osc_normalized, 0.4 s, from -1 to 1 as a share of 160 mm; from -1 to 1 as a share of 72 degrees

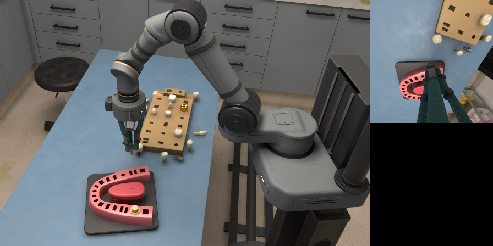R 517 -143 966, -1 0 -100, -72 -69 1, 17. Base. Camera 505 818 1869, -13 -76 -64, -99 12 5

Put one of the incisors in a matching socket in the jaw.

[0.382, 0.484, 0.006, -0.002, -0.006, 0.051, 1.00, 0.000, 0.000, 0.000]
